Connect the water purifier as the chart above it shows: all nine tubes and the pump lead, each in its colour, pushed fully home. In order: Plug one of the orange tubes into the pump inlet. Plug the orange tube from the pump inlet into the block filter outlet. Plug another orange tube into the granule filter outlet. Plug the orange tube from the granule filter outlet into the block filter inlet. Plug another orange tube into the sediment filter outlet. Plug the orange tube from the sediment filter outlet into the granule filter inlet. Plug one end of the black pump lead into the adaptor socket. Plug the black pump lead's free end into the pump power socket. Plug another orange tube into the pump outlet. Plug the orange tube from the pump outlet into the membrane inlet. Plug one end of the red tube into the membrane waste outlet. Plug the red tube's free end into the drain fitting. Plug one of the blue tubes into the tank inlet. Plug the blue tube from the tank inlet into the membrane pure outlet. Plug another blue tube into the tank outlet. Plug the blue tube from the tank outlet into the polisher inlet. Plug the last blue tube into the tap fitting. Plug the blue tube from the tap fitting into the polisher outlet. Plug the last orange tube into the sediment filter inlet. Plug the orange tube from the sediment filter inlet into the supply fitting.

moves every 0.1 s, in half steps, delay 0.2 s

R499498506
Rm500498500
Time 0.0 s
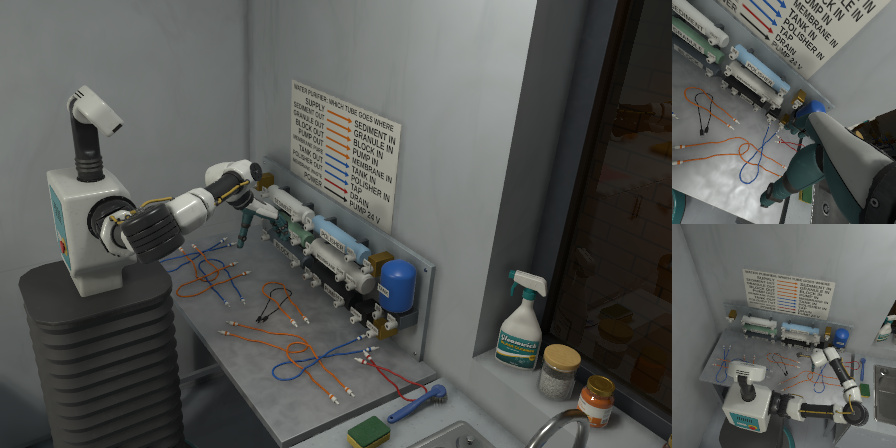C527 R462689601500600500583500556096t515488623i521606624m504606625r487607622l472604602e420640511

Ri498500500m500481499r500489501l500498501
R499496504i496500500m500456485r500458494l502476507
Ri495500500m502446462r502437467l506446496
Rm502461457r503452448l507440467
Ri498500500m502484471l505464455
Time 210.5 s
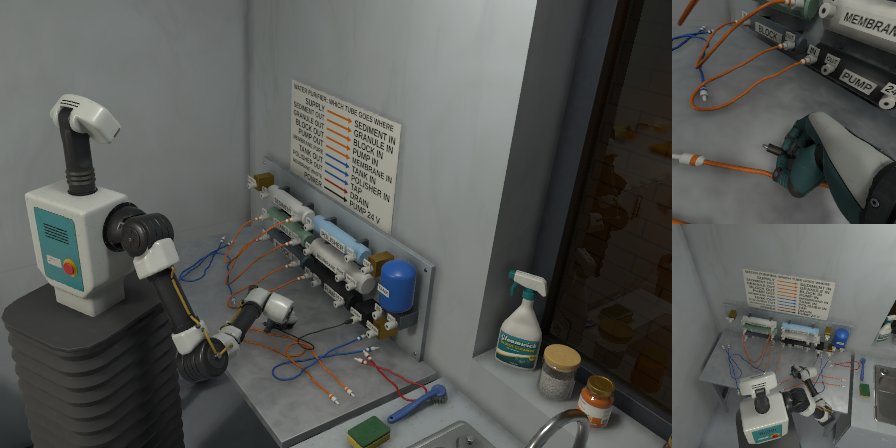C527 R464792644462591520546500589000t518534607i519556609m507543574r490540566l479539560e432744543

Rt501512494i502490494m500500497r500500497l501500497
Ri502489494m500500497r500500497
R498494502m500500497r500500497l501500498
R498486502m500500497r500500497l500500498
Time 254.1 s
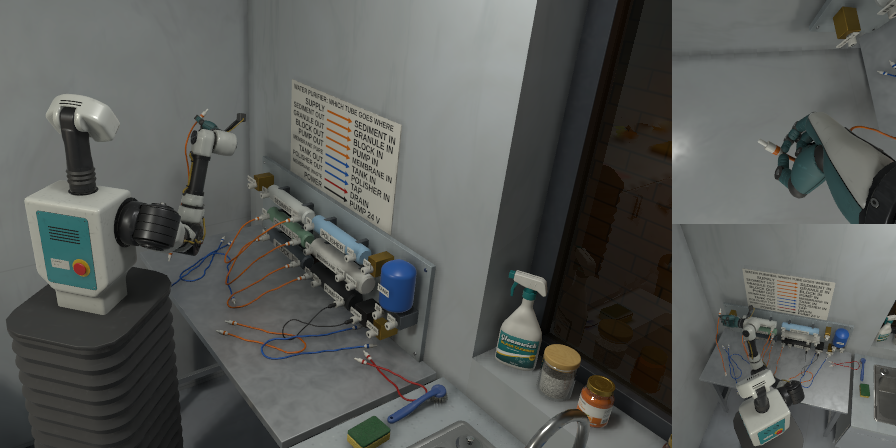C527 R392651739424461552518564574000t517537607i519553609m507545563r490544556l478542551e397718652

hold
hold
hold
hold
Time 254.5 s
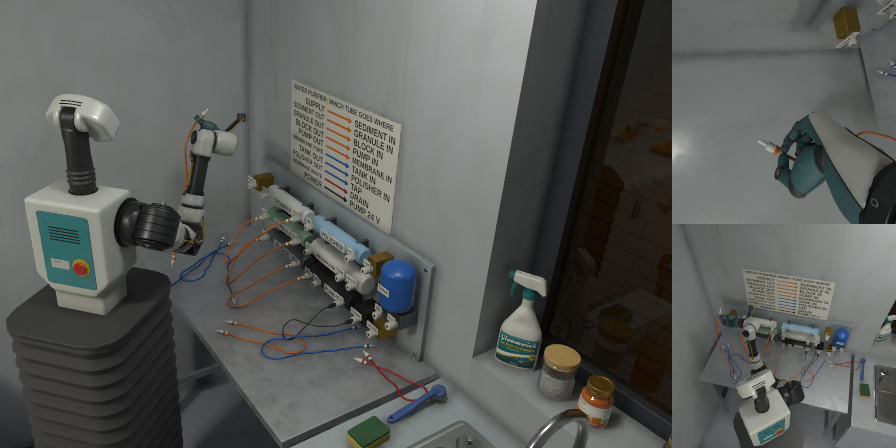C527 R392651739424461552518564574000t517537607i519553609m507545563r490544556l478542551e397718652

hold
hold
hold
hold
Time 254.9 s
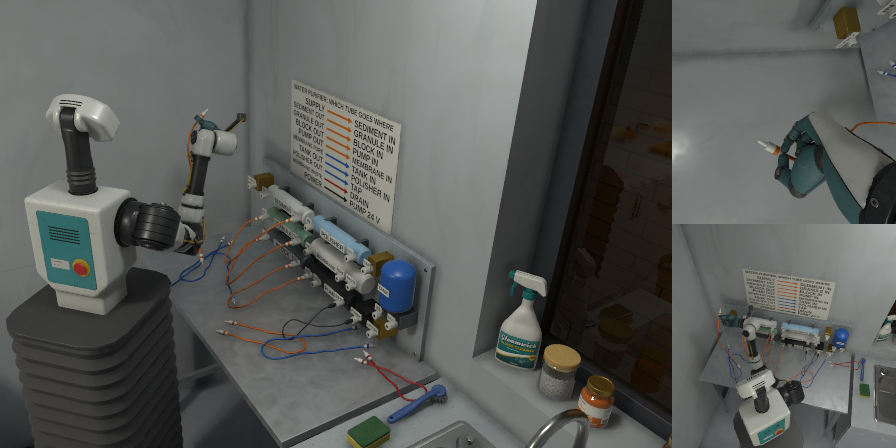C527 R392651739424461552518564574000t517537607i519553609m507545563r490544556l478542551e397718652

hold
hold
hold
hold
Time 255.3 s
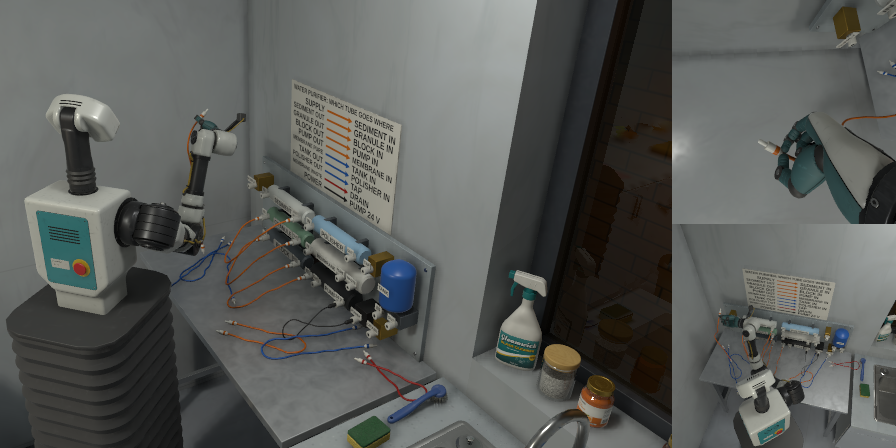C527 R392651739424461552518564574000t517537607i519553609m507545563r490544556l478542551e397718652

hold
hold
hold
hold
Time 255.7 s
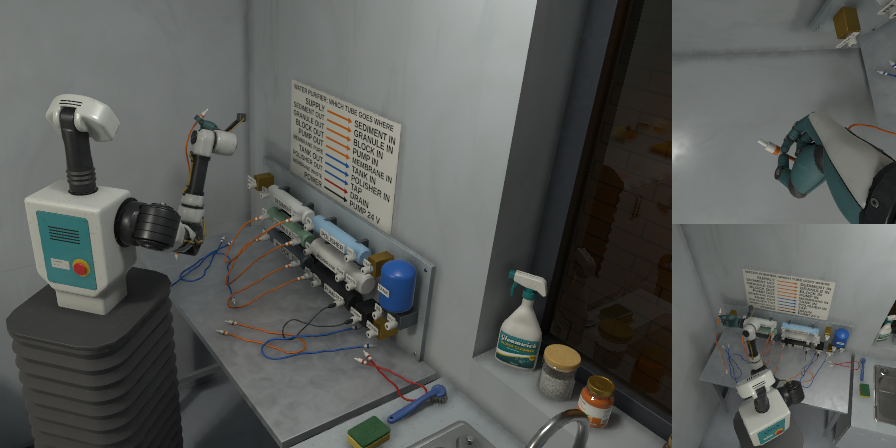C527 R392651739424461552518564574000t517537607i519553609m507545563r490544556l478542551e397718652

hold
hold
hold
hold
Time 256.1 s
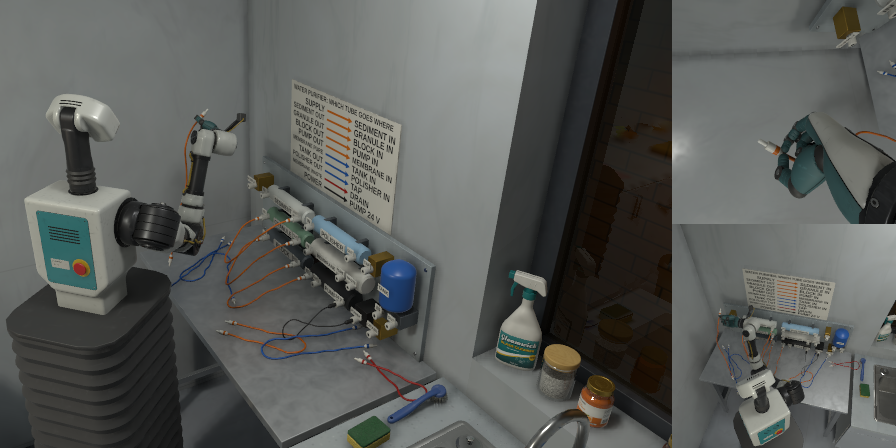C527 R392651739424461552518564574000t517537607i519553609m507545563r490544556l478542551e397718652

hold
hold
hold
hold
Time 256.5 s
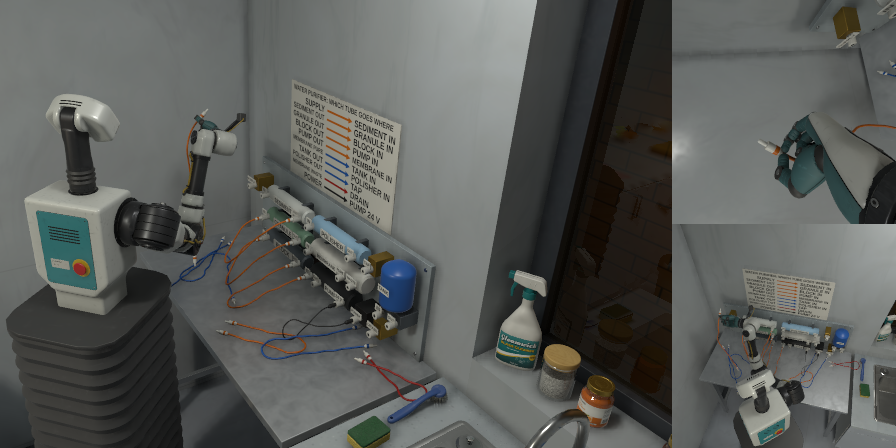C527 R392651739424461552518564574000t517537607i519553609m507545563r490544556l478542551e397718652

hold
hold
hold
hold
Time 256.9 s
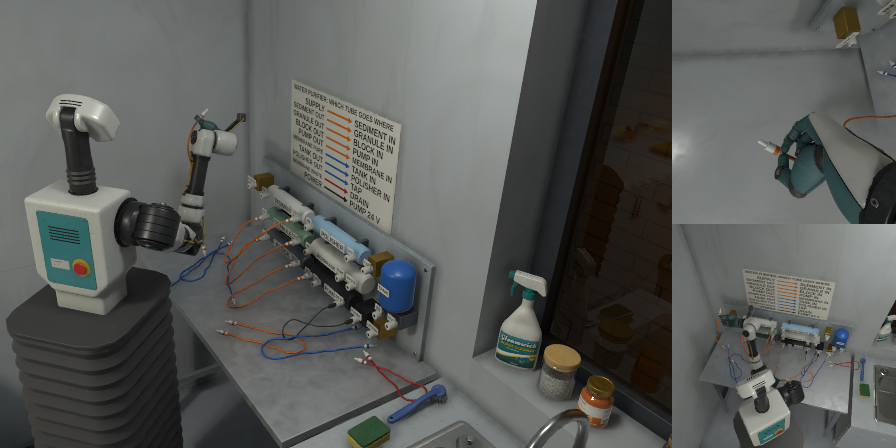C527 R392651739424461552518564574000t517537607i519553609m507545563r490544556l478542551e397718652

hold
hold
hold
hold
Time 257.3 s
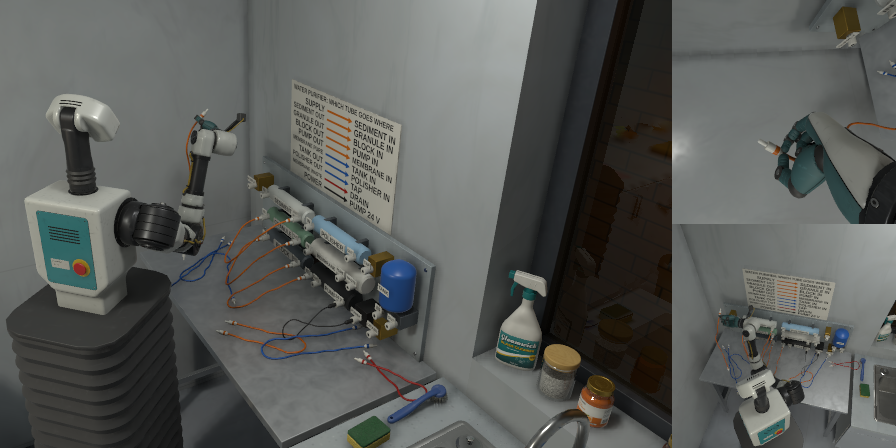C527 R392651739424461552518564574000t517537607i519553609m507545563r490544556l478542551e397718652

hold
hold
hold
hold
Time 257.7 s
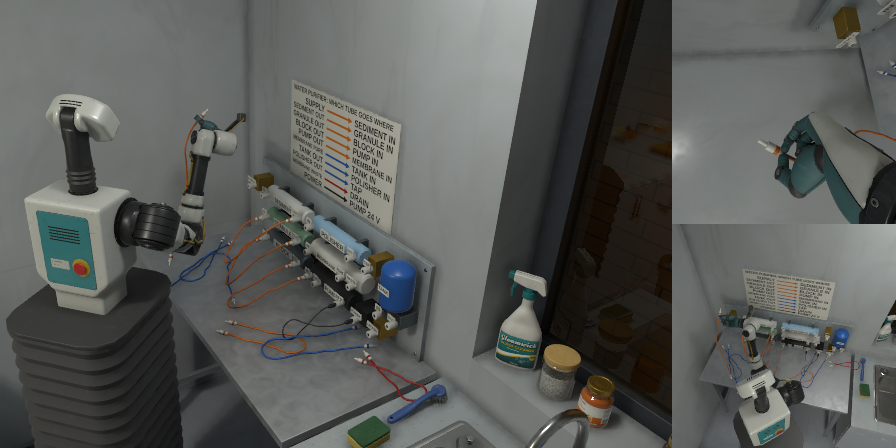C527 R392651739424461552518564574000t517537607i519553609m507545563r490544556l478542551e397718652

hold
hold
hold
hold
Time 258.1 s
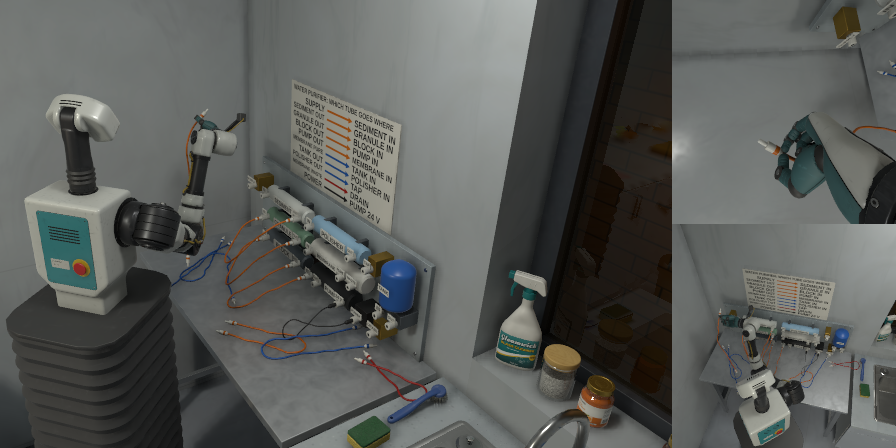C527 R392651739424461552518564574000t517537607i519553609m507545563r490544556l478542551e397718652

hold
hold
hold
hold
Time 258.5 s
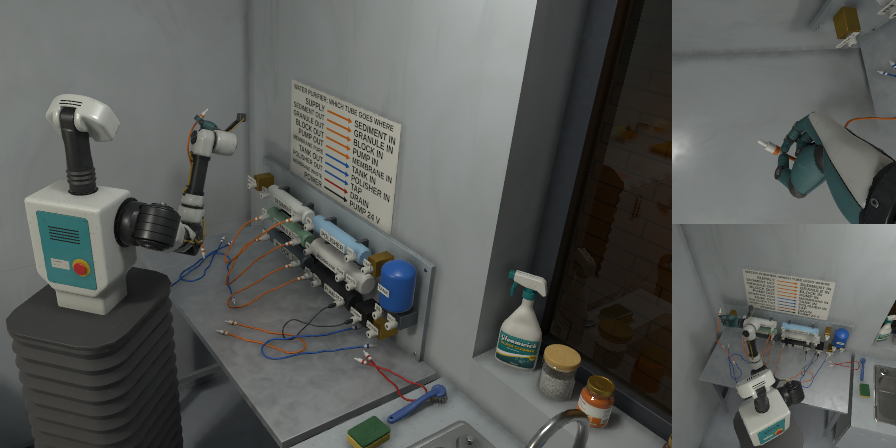C527 R392651739424461552518564574000t517537607i519553609m507545563r490544556l478542551e397718652

hold
hold
hold
hold
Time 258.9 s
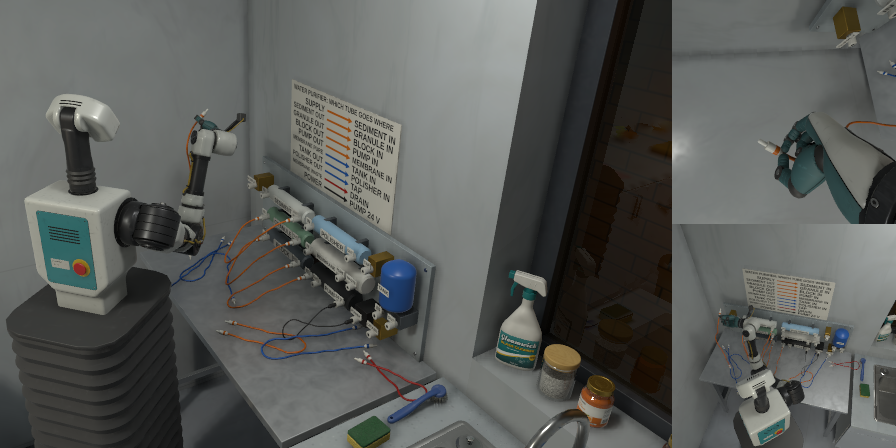C527 R392651739424461552518564574000t517537607i519553609m507545563r490544556l478542551e397718652

hold
hold
hold
hold
